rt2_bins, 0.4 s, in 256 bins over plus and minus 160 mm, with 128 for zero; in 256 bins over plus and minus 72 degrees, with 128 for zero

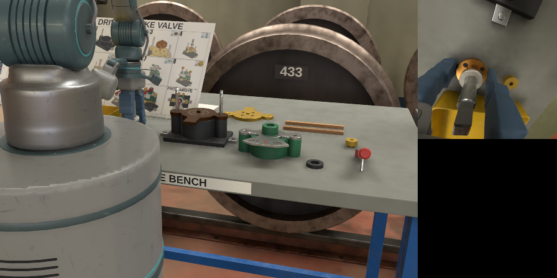R 499 -16 864, -11 3 -99, -97 23 11, 60. Camera -670 -273 1251, 94 3 -33, 4 -100 1

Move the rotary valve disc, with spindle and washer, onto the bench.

0 128 127 132 128 128 128 56
